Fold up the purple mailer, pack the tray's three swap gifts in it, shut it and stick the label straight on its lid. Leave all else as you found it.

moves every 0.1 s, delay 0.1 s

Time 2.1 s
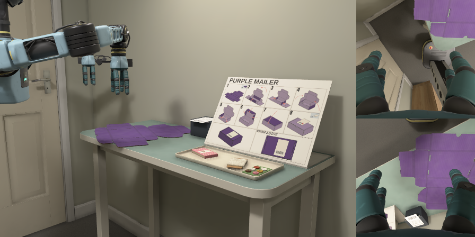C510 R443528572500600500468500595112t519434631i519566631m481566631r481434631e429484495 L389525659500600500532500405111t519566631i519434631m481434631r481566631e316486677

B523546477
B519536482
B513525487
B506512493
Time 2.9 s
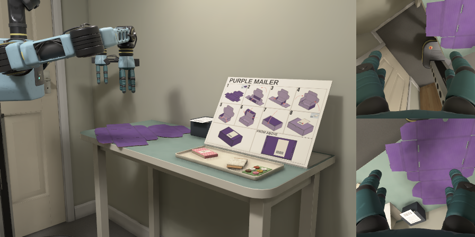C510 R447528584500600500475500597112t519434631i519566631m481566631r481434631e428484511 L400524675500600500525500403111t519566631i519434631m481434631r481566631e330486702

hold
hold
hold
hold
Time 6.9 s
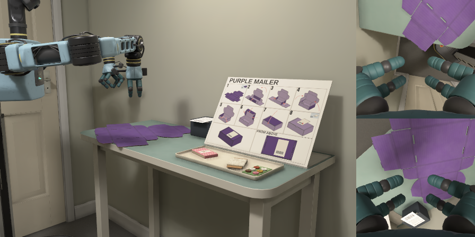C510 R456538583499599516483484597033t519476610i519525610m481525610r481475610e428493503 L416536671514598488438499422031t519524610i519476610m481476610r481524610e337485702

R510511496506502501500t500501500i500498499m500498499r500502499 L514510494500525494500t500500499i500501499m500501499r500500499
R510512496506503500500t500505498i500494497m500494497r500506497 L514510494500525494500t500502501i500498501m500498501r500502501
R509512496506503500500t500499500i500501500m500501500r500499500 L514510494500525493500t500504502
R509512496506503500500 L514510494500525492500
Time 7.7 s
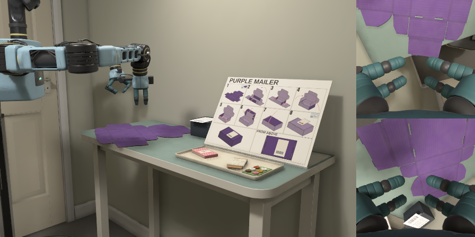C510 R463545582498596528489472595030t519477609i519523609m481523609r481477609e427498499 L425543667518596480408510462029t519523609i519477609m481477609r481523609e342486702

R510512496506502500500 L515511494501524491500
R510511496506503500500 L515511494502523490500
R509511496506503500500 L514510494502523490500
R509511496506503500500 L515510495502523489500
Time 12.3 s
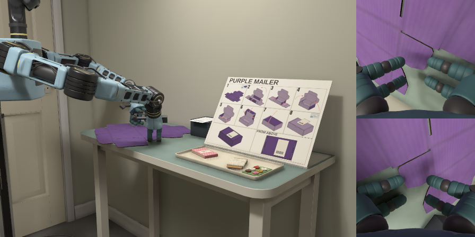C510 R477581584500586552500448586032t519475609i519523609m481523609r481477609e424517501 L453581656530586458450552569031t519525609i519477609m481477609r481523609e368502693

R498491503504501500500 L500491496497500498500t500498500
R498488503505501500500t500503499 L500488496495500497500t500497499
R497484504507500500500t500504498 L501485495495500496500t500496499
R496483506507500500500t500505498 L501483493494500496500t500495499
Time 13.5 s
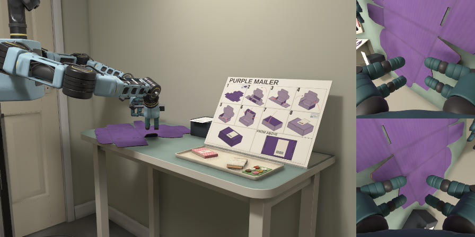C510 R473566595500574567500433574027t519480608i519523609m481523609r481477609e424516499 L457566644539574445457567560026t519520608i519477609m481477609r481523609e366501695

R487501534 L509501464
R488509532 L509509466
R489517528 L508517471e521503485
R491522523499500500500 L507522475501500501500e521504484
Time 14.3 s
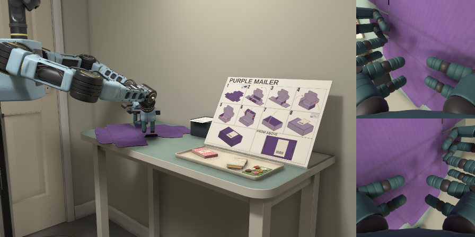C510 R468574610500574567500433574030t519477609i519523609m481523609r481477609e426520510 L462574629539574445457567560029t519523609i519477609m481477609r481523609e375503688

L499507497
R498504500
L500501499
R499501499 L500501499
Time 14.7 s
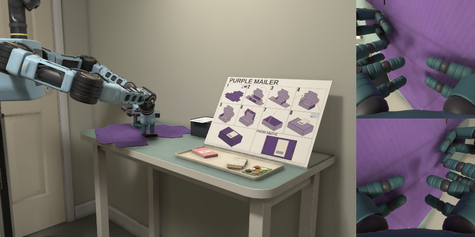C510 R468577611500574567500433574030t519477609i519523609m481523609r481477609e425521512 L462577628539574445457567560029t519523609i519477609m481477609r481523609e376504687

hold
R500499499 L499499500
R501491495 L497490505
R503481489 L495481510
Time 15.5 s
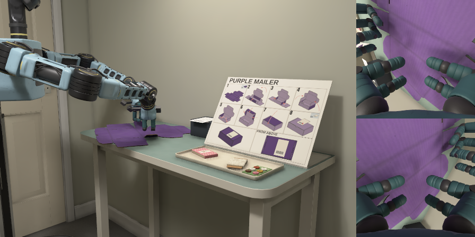C510 R470569605501575566500434575030t519477609i519523609m481523609r481477609e426518507 L460569634539575446456566561029t519523609i519477609m481477609r481523609e373501690

R494479452494497500500 L468479535505503504500
R486486446493493500500 L457485536506507504500
R477494441493489500500 L447494534506511504500
R471501438493486500500 L440502533506514504500
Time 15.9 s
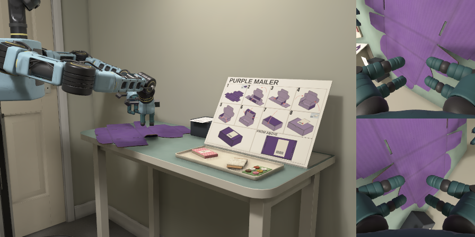C510 R468563590499579561497439579030t519477609i519523609m481523609r481477609e424513496 L450563645535579449457561566029t519523609i519477609m481477609r481523609e363497696

R467506437493484500500e478492457 L436507531506515504500e455498516
R465510437493484500500 L435510531506516504500
R466513439494484500500 L437512529505516504500
R469516443494485500500 L442516527504515504500
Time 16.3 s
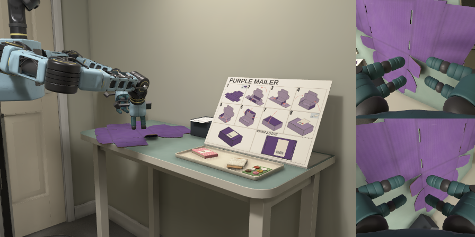C510 R457566568490584554482445582030t519477609i519523609m481523609r481477609e415510479 L428565657523584450467555577029t519523609i519477609m481477609r481523609e344497702

R478522456 L457522523503511503500
R488526470497493501500 L472526517502507502500
R495522483 L486522511
hold
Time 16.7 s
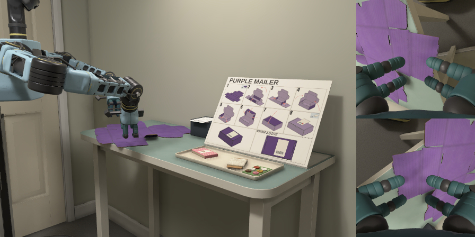C510 R451572557485585550474448581030t519477609i519523609m481523609r481477609e410510473 L417572663517585450473552581029t519523609i519477609m481477609r481523609e338499703

hold
hold
hold
R499500500
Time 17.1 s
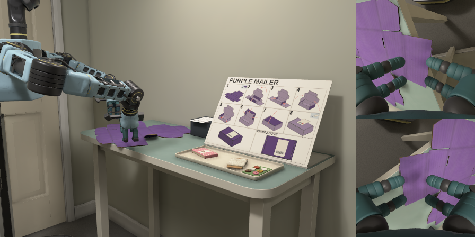C510 R451574556484586549474448582030t519477609i519523609m481523609r481477609e410511473 L416574664516585451474552581029t519523609i519477609m481477609r481523609e337499703

hold
hold
R500500500
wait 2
R499500500
hold
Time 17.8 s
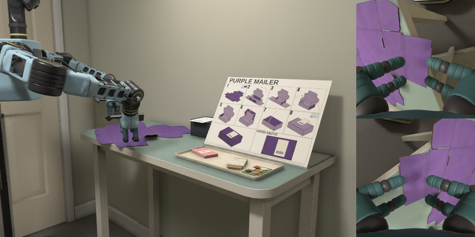C510 R451574556484586549474448582030t519477609i519523609m481523609r481477609e410511473 L417574664516585451474552581029t519523609i519477609m481477609r481523609e337499703

hold
R508498505500504500500 L510498499500496500500
R517497511500508500500 L521497500500492500500
R529495518500513499500 L535495500500487500500
R537494522500517499500 L544494500500484500500e532495496
R541494526500519499500 L550494499500482499500e536494493
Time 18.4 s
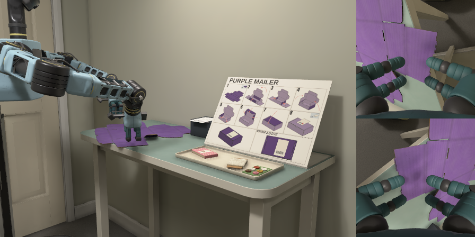C510 R456574559487586550480448583030t519477609i519523609m481523609r481477609e412512476 L422573664519586452468552579029t519523609i519477609m481477609r481523609e341499703

R542495528500519500500 L551494498501482499500
R537499531500515499500e521501533 L549499494501485499500
R531505533500511499500 L546504490501489499500
R524510535 L541510485500493499500
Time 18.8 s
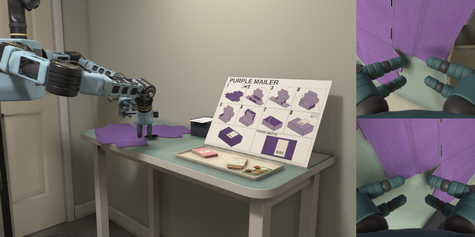C510 R470573569497586551497449586030t519477609i519523609m481523609r481477609e420513488 L440572663528586456453551572029t519523609i519477609m481477609r481523609e356498699

R519513534 L535513483
R513515528 L527515483
R508516520 L519516487
R503514512 L510514491
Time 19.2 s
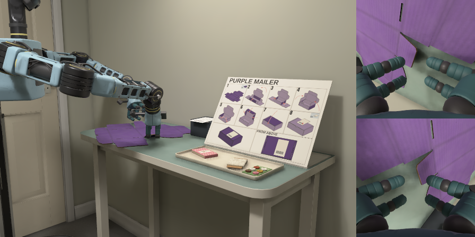C510 R477577579499586551500449586030t519477609i519523609m481523609r481477609e424516498 L451577658529586457450552569029t519523609i519477609m481477609r481523609e366500695

R500511506 L504512495
R499510502 L501509497
R499509500 L500508498
R499506500
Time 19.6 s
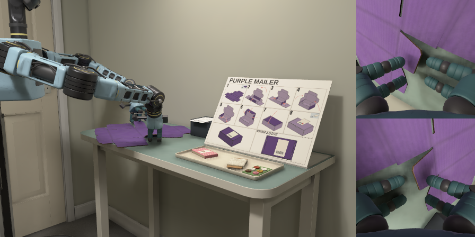C510 R477581581500586551500449586030t519477609i519523609m481523609r481477609e424517500 L453581657530586458450552569029t519523609i519477609m481477609r481523609e368502693

L499503499
Rr500499501 Lt500501500
hold
Rt500498502
Rr500498502 Lt500502501r500502501
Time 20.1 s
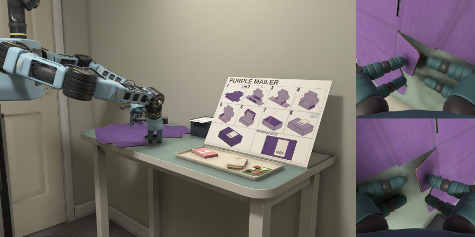C510 R477582581500586551500449586029t519478608i519523609m481523609r481478608e424517500 L453581657530586458450552570028t519522608i519477609m481477609r481522608e368503693

R499500501501500500500 L500500499
R499497503502500500500t500497502 L501497499499500499500t500502502
R498494504504500500500r500498502 L501494498497500498500t500502502r500502502
R498491505505500500500r500498502 L502491496496500497500t500502502r500502502
R497490506506500500500r500499501 L501490495496500497500r500500501
R497489506505500500500t500500499r500500499 L500489493496500497500t500500499r500499499
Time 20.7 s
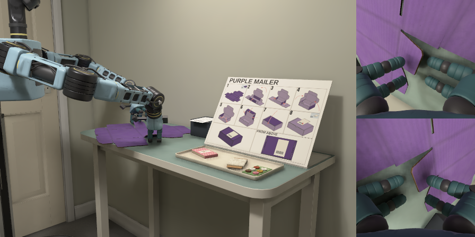C510 R477580583500585553500447585031t519476610i519523609m481523609r481476610e424518500 L454580656531584456451554568030t519524610i519477609m481477609r481524610e367503694

R496488507504500500500t500501499r500501499 L501487491t500499499r500499499
R495484509504500500500 L502484489497500498500e500493500
R495480513504500500500t500501500 L504481486497500498500
R493478517505500500500 L504478482496500497500
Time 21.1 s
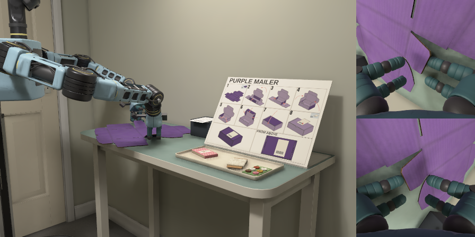C510 R476577585500582557500443582031t519476609i519523609m481523609r481476609e424517499 L454576654534582453452557567030t519524609i519477609m481477609r481523609e366502694

R492479522505500500500t500501500e503494505 L506479478496500497500
R490481526505500500500 L507481473496500497500
R489486529504500500500 L508486470496500498500
R489492531504500500500 L509492467497500498500t500499500
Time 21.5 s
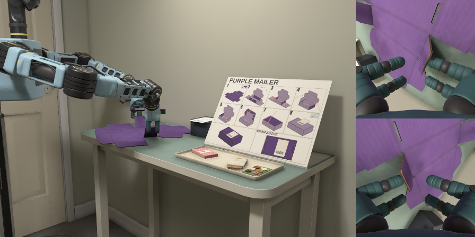C510 R474570591500579561500439579031t519477609i519523609m481523609r481477609e424516500 L456570648536579450454561564030t519524609i519477609m481477609r481523609e367500694

R489499531504500500500t500501500 L509498467497500498500
R489505530504500500500 L509505468497500498500
R490510528 L508510471t500499499e518506487
R491515524 L507515475e516506487
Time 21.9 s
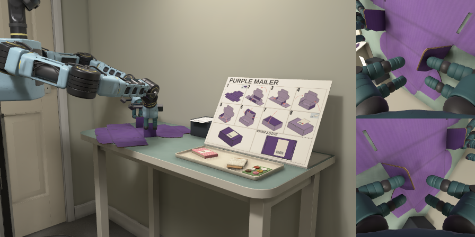C510 R471569602500576565500435576030t519477609i519523609m481523609r481477609e426517506 L460569636537576447455565562029t519523609i519477609m481477609r481523609e373501690

R492518519 L505518480499500499500e514507488
R494519514 L503519485
R496517509 L501517489500500499500
R497513506 L500512493
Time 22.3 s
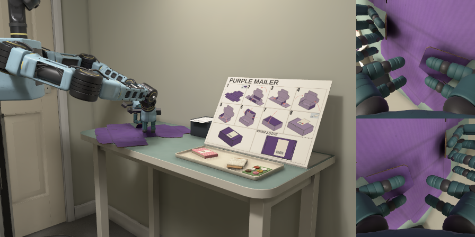C510 R469574608500576565500435576029t519478609i519523609m481523609r481477609e426519510 L462574631538575446456566561029t519522608i519477609m481477609r481523609e376502688

R498508503 L500508497t500500501
R498504501t500499500
R499502500 L500502499t500501501
L499501499
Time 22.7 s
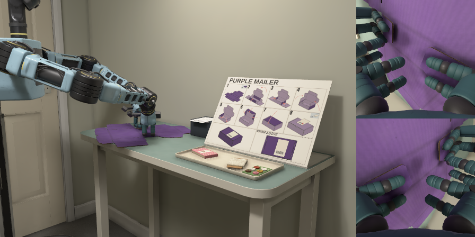C510 R468578610500576565500435576029t519478609i519523609m481523609r481477609e425521512 L462577629538575446456566561028t519522609i519477609m481477609r481523609e377504686

R499501500 L499501499
L499501499
R500495498501500500500t500499500 L499496501
R500486495502500500500 L498486503499500499500t500502501
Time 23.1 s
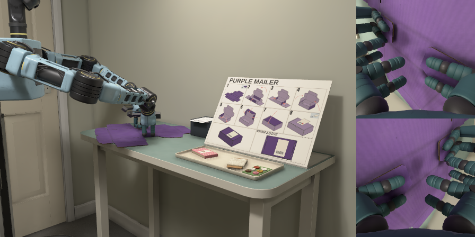C510 R468578610500576565500435576030t519477609i519523609m481523609r481477609e425521512 L462578629538575446456566561028t519522609i519477609m481477609r481523609e377504686

R502477489 L496477510
R505472481500500499500 L493471517500500500500
R505471473498500499500t500499501e502483479 L489471525501500501500
R504472465496500500500 L483472530503500502500e480483516
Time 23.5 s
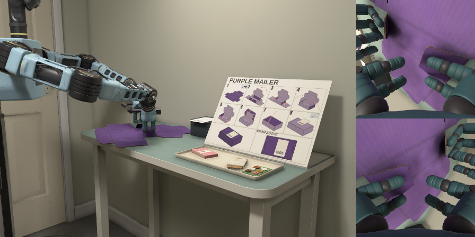C510 R470570605501575566500434575030t519477609i519523609m481523609r481477609e425518506 L461570634538575446456566561030t519524609i519477609m481477609r481523609e373501690

R499476459495499500500t500500501 L476476533504502503500t500499500
R492481453494496500500t500501500 L467481534505504503500
R485489449494493500500 L458489532505507504500
R478496447494490500500 L451497530505510503500
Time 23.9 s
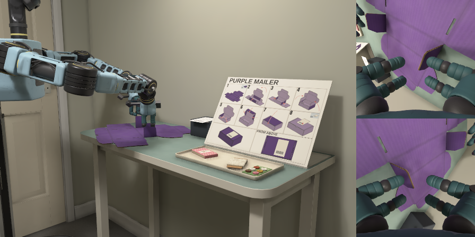C510 R469564593500578562499438578030t519477610i519523609m481523609r481477609e425514499 L454564643536578449456563564029t519523609i519477609m481477609r481523609e366497694

R475502449494488500500 L449502527505512503500
R474505453495488500500 L452505523505512503500
R479505464496490500500 L463505517504510503500
R487504477 L477504511
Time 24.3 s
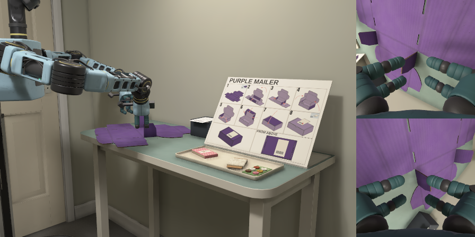C510 R462565578494582557489443581030t519477609i519523609m481523609r481477609e420512487 L438565651528582449462558572029t519523609i519477609m481477609r481523609e354497700

L489502505
hold
R499500499
hold
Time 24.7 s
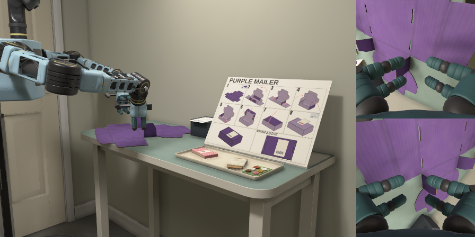C510 R460566574492583556486444581030t519477609i519523609m481523609r481477609e417512483 L434565653525583450464556575029t519523609i519477609m481477609r481523609e350497701

hold
hold
R499499499
R498499499
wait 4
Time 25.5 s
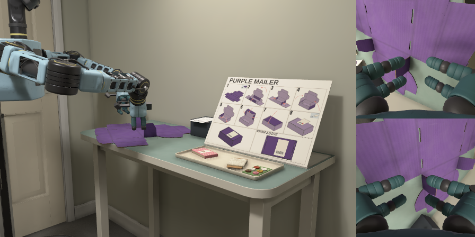C510 R459565574491583555486444582030t519477609i519523609m481523609r481477609e417512483 L434565653524583450464556575029t519523609i519477609m481477609r481523609e350497701

R495501491499498500500e501501501 L491501504500502500500e496497501
R491503481498496500500e494496490 L481503508501504500500
R485506470497493500500e488494482 L470506514502507501500
R480508463497491500500 L463508518503509502500
R480513462497491500500 L462513520503509502500
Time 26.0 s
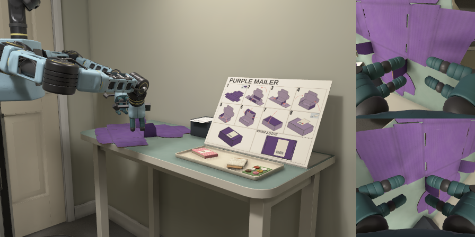C510 R457567568489584553482446582030t519477609i519523609m481523609r481477609e414510478 L429567656522583450468555577029t519523609i519477609m481477609r481523609e345497702

R482518465497491500500 L465518518503509502500
R488523474 L474524514
R493526483498496500500 L484526509502504501500
R497526490 L492526506
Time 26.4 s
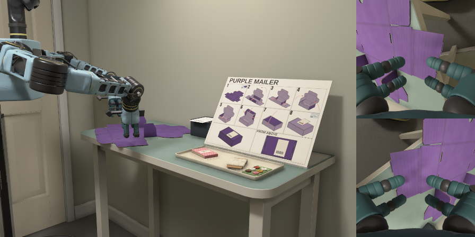C510 R452572557485585550475448582030t519477609i519523609m481523609r481477609e410511473 L418572662517585450473552581029t519523609i519477609m481477609r481523609e339499703

R499525495 L497524503
R499519499 L498519500
R498514501 L499514498
R497508504 L500508495
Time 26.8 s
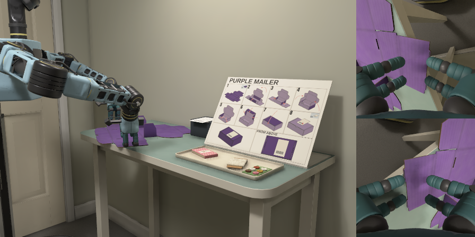C510 R451579556484586549474448582030t519477609i519523609m481523609r481477609e410513474 L417579663515586451474552582029t519523609i519477609m481477609r481523609e340500703

R497504505 L501503494
R497501505 L501501494
R498500504 L501500495
R498498503501500500500 L500498497499500500500
